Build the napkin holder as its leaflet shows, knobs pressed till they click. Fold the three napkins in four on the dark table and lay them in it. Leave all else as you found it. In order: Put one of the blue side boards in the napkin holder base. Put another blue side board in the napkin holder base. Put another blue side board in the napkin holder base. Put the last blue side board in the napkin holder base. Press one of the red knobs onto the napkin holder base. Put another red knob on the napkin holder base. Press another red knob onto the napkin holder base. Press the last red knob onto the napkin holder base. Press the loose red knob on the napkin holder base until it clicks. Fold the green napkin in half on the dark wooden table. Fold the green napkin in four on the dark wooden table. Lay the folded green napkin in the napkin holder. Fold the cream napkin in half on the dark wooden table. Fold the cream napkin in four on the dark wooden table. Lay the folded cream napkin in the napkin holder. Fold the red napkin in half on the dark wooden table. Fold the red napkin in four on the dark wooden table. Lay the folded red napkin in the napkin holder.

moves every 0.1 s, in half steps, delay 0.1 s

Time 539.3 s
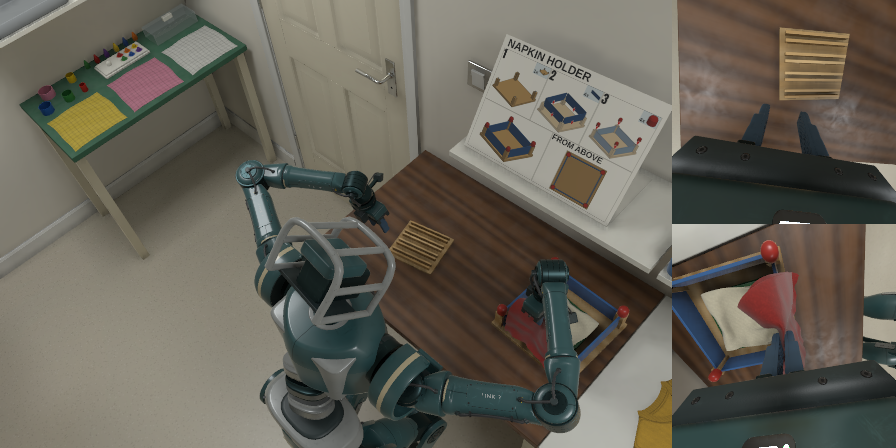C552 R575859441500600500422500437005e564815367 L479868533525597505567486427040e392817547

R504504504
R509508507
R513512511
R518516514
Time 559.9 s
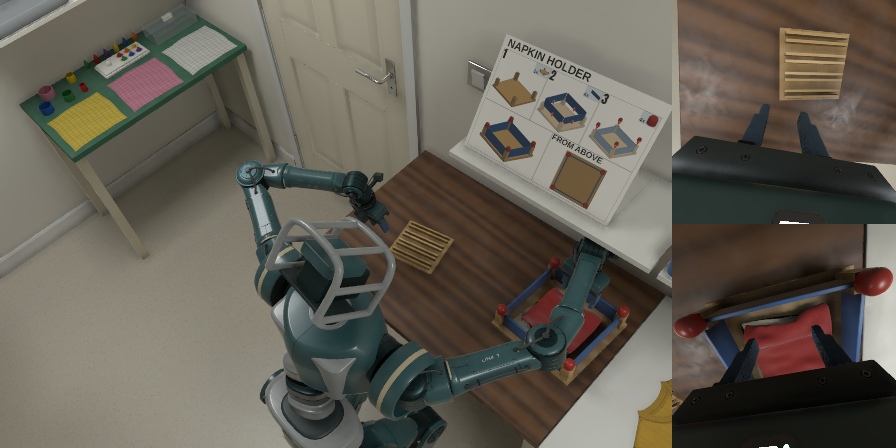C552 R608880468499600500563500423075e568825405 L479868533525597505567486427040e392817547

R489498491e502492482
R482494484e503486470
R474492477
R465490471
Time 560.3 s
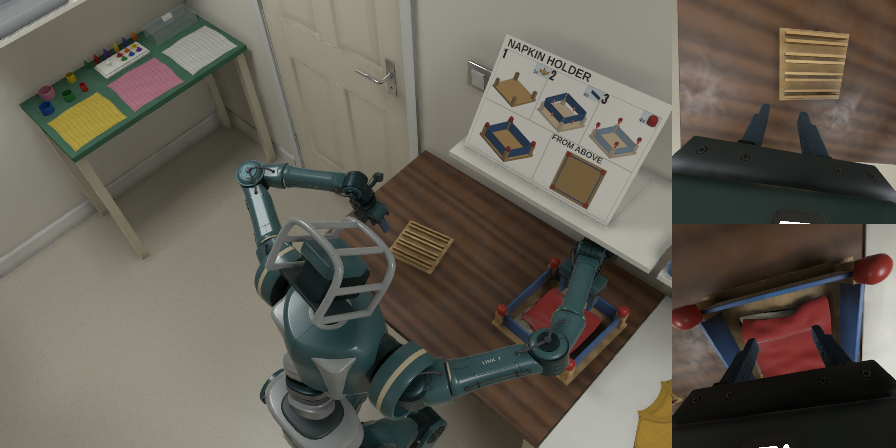C552 R605879466500600500563500422075e568823401 L479868533525597505567486427040e392816547

R458486466502500500500
R454484460
R452482459
R450480459
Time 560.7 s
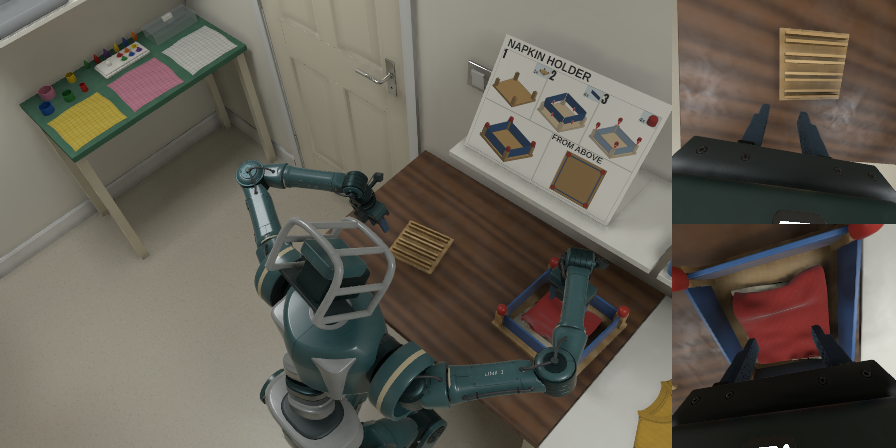C552 R596876458500600501563500422075e569821389 L479868533525597505567486427040e392817547

R450476459
R450472459
R450470459
R448470459
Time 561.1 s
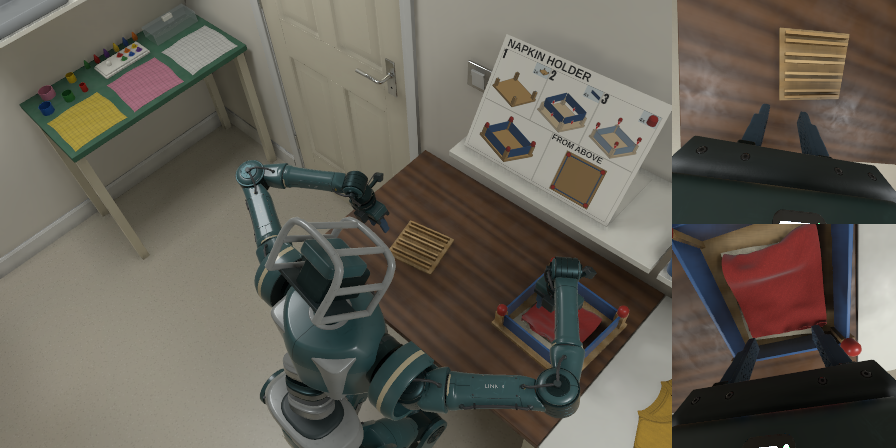C552 R585870449501600501563500422075e568820376 L479868533525597505567486427040e392817547

R448470459
R447470457
R449472455
R449476453e484498455
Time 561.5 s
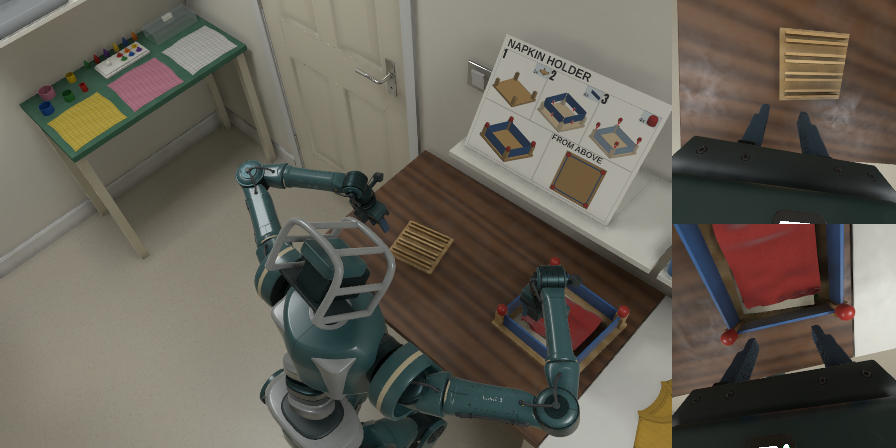C552 R574864440501600501563500422075e565819366 L479868533525597505567486427040e392817547

R449476453e482498456
R449478451e480502456
R449482451e480506456
R453484456
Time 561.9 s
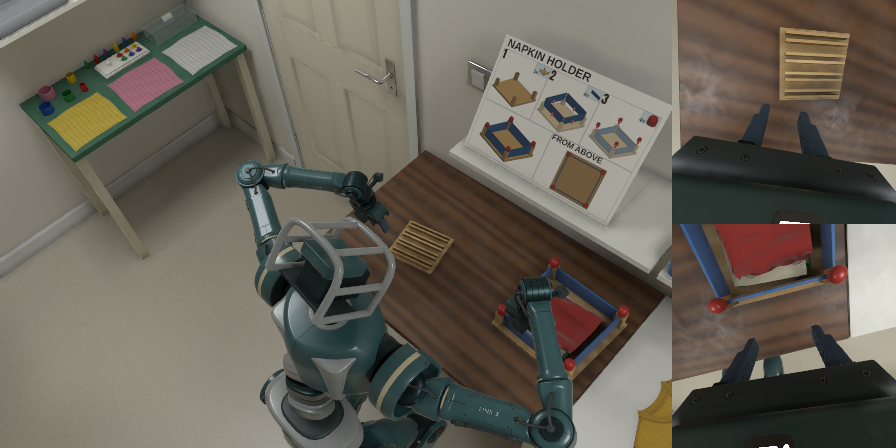C552 R565860431501600501563500422075e561820356 L479868533525597505567486427040e392817547

R462486464
R469488471
R478490478
R487494489
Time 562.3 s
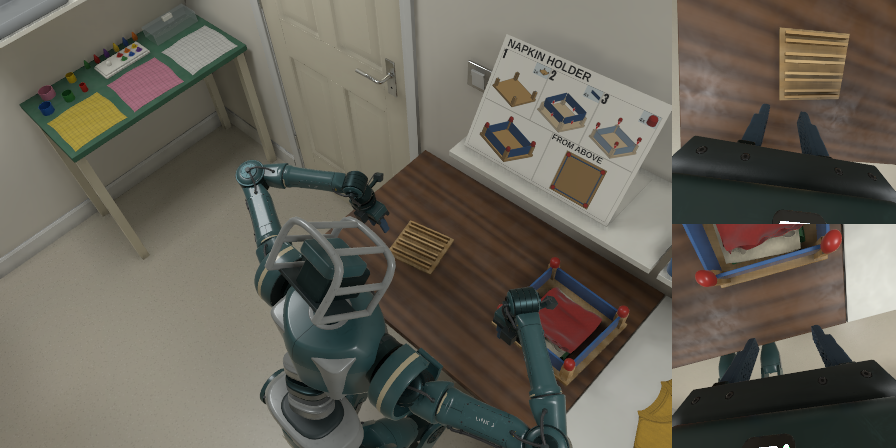C552 R556857422501600501563500422075e557821349 L479868533525597505567486427040e392816547

R495498494
hold
hold
hold
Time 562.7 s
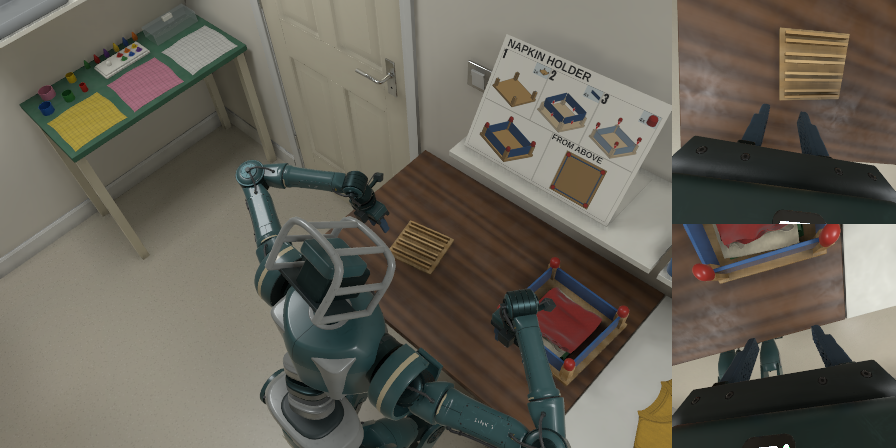C552 R554856421500600500563500422075e557822348 L479868533525597505567486427040e392816547

hold
hold
hold
hold
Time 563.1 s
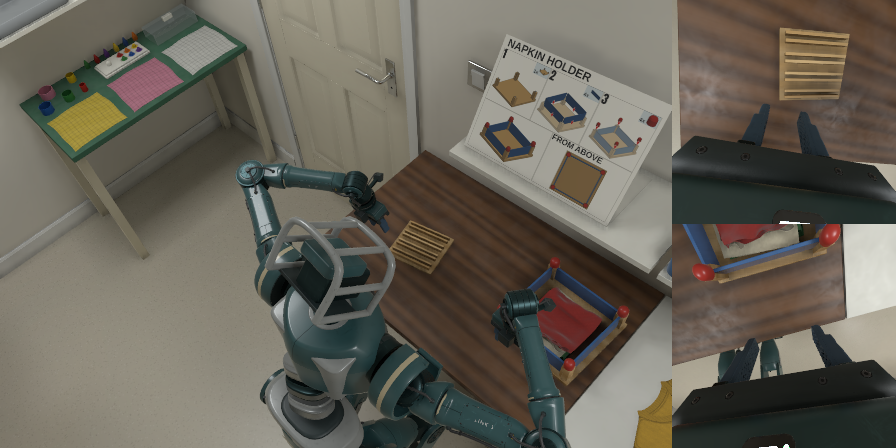C552 R555856421500600500563500422075e557822348 L479868533525597505567486427040e392816547

hold
hold
hold
hold
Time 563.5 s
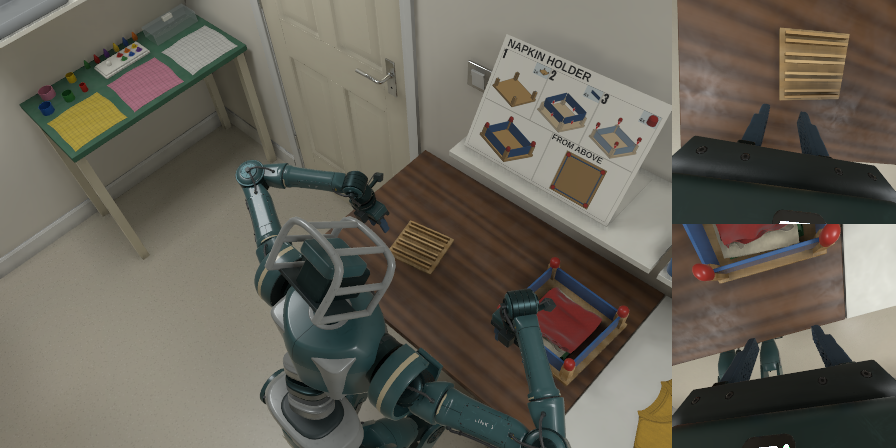C552 R555856421500600500563500422075e557822348 L479868533525597505567486427040e392816547

done
